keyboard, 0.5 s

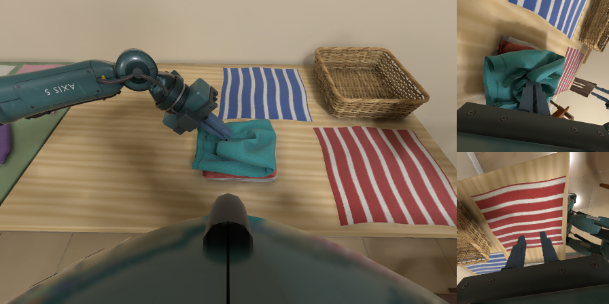R 430 278 244, -26 96 5, -1 5 -100, 28. L -10 348 327, 68 73 -1, 73 -68 0, 4. Base. Head 0 52. Camera 428, 0 79 62, 100 0 0

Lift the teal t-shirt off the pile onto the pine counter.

L> a11 r11 w14 x4
